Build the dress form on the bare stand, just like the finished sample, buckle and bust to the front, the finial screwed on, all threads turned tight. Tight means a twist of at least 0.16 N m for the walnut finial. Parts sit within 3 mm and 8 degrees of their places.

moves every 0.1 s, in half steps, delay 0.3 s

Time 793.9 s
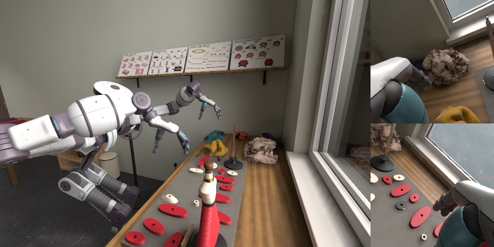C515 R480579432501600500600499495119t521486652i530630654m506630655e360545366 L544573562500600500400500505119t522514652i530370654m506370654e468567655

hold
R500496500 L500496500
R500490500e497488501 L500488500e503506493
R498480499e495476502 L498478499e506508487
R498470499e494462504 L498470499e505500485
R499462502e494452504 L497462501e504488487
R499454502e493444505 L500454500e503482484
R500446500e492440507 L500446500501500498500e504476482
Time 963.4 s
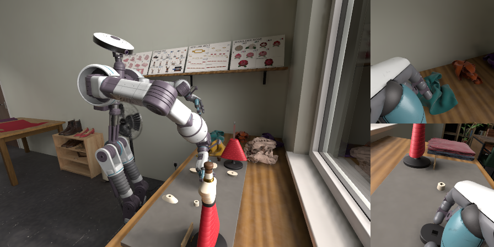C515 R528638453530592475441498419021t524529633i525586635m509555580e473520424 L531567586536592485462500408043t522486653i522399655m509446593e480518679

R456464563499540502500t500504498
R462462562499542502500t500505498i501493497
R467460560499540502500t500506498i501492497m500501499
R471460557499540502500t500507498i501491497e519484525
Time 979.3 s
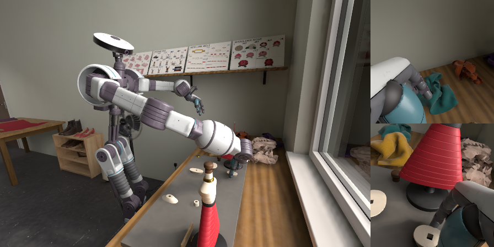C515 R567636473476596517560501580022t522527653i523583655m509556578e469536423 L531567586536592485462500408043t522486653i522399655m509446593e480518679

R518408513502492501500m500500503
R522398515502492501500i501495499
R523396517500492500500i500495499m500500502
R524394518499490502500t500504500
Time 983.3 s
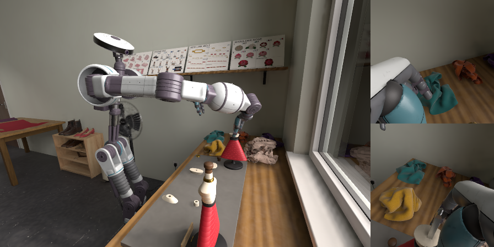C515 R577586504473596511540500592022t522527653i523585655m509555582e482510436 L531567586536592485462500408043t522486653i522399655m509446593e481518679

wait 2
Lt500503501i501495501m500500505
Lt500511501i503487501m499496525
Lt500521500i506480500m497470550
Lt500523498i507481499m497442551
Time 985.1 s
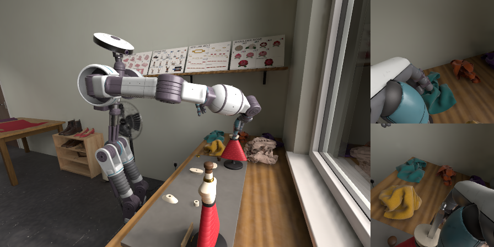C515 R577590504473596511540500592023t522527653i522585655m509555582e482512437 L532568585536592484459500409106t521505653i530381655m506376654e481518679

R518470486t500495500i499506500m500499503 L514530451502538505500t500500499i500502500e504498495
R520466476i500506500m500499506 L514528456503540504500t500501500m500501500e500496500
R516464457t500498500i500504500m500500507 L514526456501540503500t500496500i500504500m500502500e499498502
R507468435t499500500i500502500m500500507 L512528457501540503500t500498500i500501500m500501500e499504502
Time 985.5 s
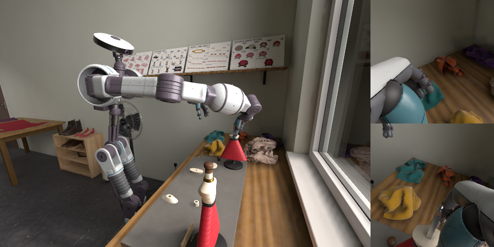C515 R578587504473596511540500592026t522525653i522587655m509555582e483511437 L535573576529594480441501419091t522497654i530387655m506385654e483520677

R488472414 L511526459503540504500t500497500i500502500m500502500e499504502
R470472404m500500503 L511524459503540504500t500501500i500498500m500500501e497502501
R450474405 L511522459504540502500m500500501e498500499
R438480411 L508524460502540501500m500499500e501500498
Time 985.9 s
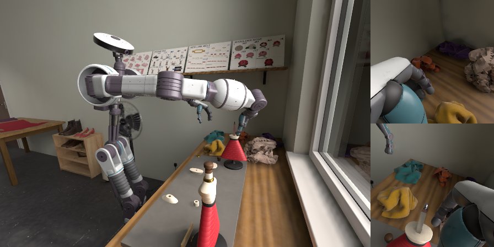C515 R581581496473596511540500592032t522521653i522593655m509555590e482509437 L537579567520595475421500438085t522495653i530390655m506388654e483520676

R430482418 L507526461502540501500m500500499
R429482422 L508524464504540502500
R425480424e428476424 L509522462504540502500
R423482424e427478430 L509522462504540502500
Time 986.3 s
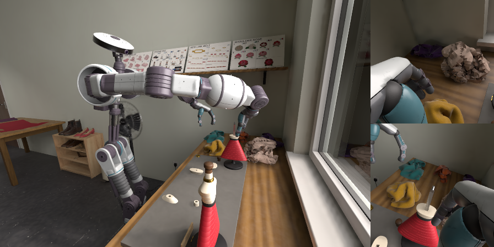C515 R574576479474596511540500592032t521522653i522594655m509555593e472505421 L539583559512596475409500459087t522495653i530389655m506388655e484520675

R424482422 L506522463503540499500
R426484423 L506522465503540499500
R431482421 L506522463503540499500e510496487
R436484421 L508522464504540500500
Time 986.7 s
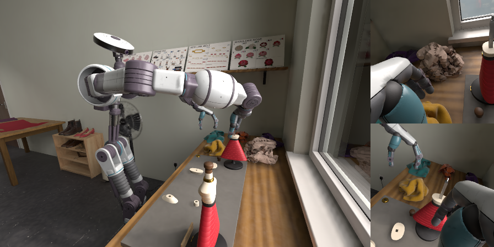C515 R557572461474596511540500592032t521522653i522594655m509555593e457500405 L540589551502597476401500490087t522496653i530389655m506388654e485520673

R449488427 L506522463504540500500
R459492436501500503500 L506524463503540499500
R476496453 L506524463504538497500
R486498469 L506524465504538497500e518492476
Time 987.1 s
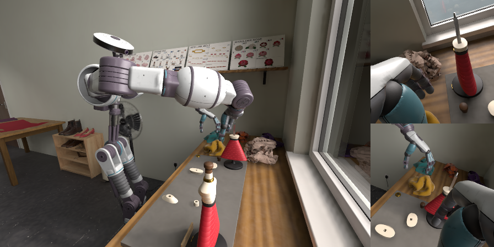C515 R542568445474596511540500592032t521522653i522594655m509555593e442499393 L541594544496598480402500518087t522496653i530389655m506388654e488519670

R495500487 L504524464504540497500e520488472
R498498495 L506524465504540497500e521488470
L504524464504538497500e523490466
L502524463503538499500e523490465
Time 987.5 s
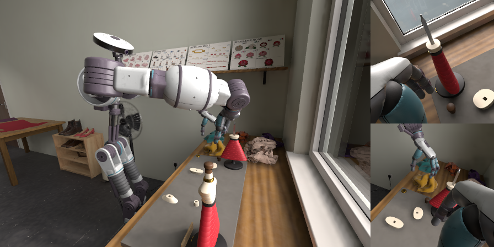C515 R536567435473596512540500592032t521522653i522594655m509555593e435499389 L542599536493599485410500544087t522496653i530389655m506388654e491519665

L500524462502540496500e523490462
L502526463502540496500
L500526462502538496500
R500502500 L500526462502538496500
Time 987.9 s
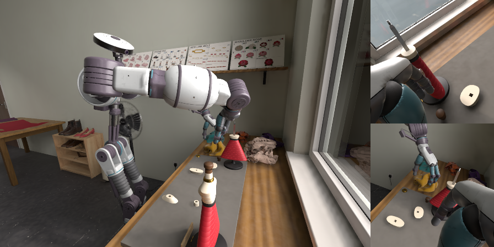C515 R536567434473596512540500592032t521522653i522594655m509555593e435499389 L542604529491599491426500568087t522496653i530389655m506388654e496517658

L498528462503538495500
L499530460503540495500
L499532460502540496500e520516450
L497534461502540496500e517526450
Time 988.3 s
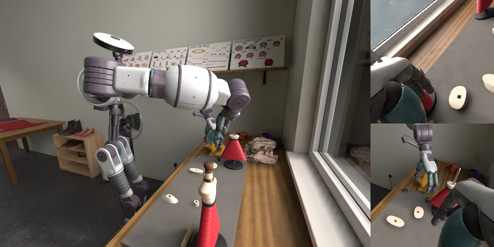C515 R536567434473596511540500592032t521522653i522594655m509555593e435499389 L542609522491599494445500583087t522496653i530389655m506388654e501515649

L497534461500540496500e513538453
L496536458501540494500
L496540458501538494500
L494544457500538496500
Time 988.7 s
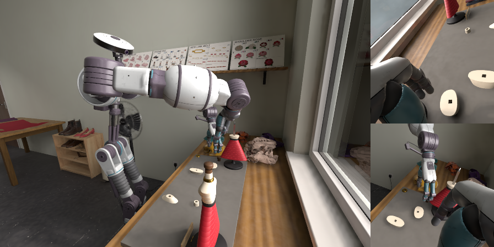C515 R536567434473596511540500592032t521522653i522594655m509555593e435499389 L542616513494600499474500597087t522496653i530389655m506388654e505519639

L493544463500534496500
L493542468500528496500
L495532478500520496500
L496526485499512497500
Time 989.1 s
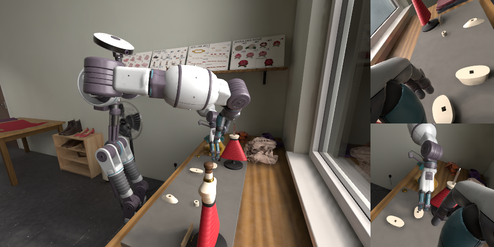C515 R536567434473596511540500592032t521522653i522594655m509555593e435499389 L541623506497600500498499600087t522496653i530389655m506388654e506529629

hold
hold
L500500500500500500500
hold
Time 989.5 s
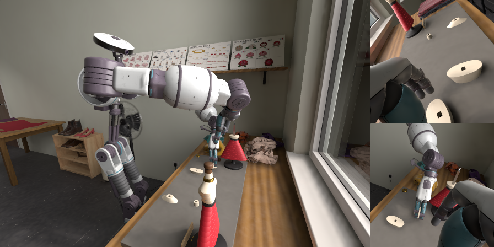C515 R536567434473596511540500592032t521522653i522594655m509555593e435499389 L540631500500600500517500599087t522496653i530389655m506388654e506537622

hold
L498510499e501498498
L496520498500498500500e500502496
L496528498
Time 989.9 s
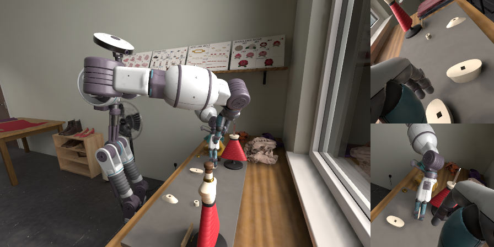C515 R536567434473596511540500592032t521522653i522594655m509555593e435499389 L540631500500600500517500598087t522496653i530389655m506388654e506538622

L500526500
L502522501
L502516501
L500510500
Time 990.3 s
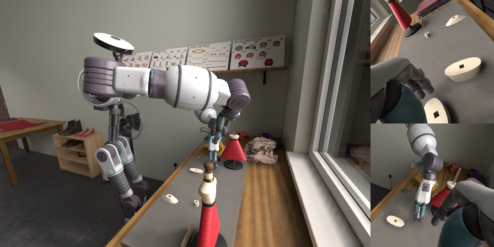C515 R536567434473596511540500592032t521522653i522594655m509555593e435499389 L539635499500600500516500599087t522496653i530389655m506388654e506539621

hold
hold
hold
L500502500
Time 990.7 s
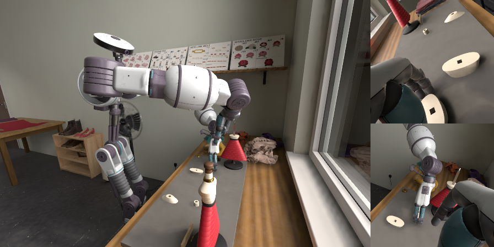C515 R536567434473596511540500592032t521522653i522594655m509555593e435499389 L539638499500600500516500599087t522496653i530389655m506388654e505541620

L500504500
hold
Lm500500501
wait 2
L500496500t500497500i500504500m500504500
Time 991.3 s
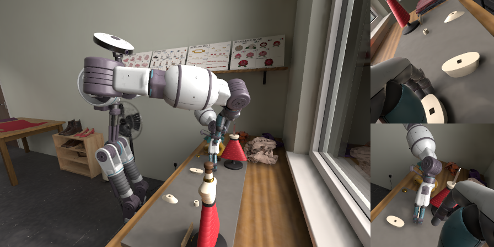C515 R536567434473596511540500592032t521522653i522594655m509555593e435499389 L539639499500600500516500599087t522496653i530389655m506388654e505541620

L500492500t500494500i500507500m500507500
L500490500t500491500i500510500m500510500
Lt500489500i500510500m500510500
Lt499490500i500510500m500510500
Lt500501500i500501500m500499500
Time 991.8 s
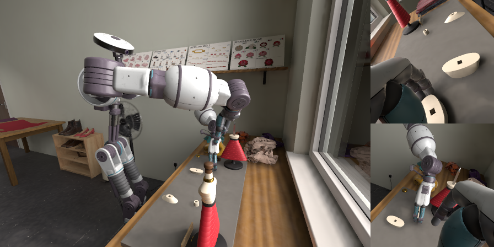C515 R536567434473596512540500592032t521522653i522594655m509555593e435499389 L539638499500600500516500599080t522493653i530392655m506392654e505541620

Lt500496500i500501500m500499500
Lt501491500i500504500m500500499
Lt501488499i500506499m500503499
Lt501490499
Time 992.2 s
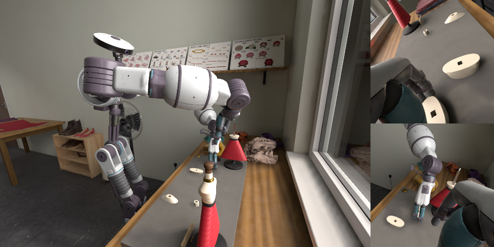C515 R536567434473596512540500592032t521522653i522594655m509555593e435499389 L539637499500600500516500599071t521490654i530398655m506399655e505541620

Lt500489499i500508499m500505499
Lm500505500
hold
hold
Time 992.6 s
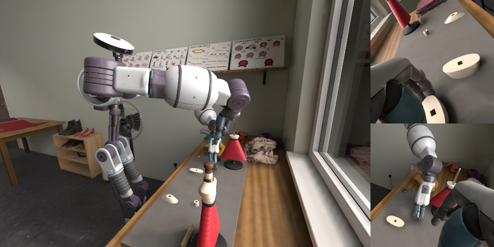C515 R536567434473596512540500592032t521522653i522594655m509555593e435499389 L539637499500600500516500599069t522488653i530398654m505399654e505541620

L500490500
L500478500
L501466503500496500500e506472510
L502460505500492500500e506464516
L503446512500486500500e505452527
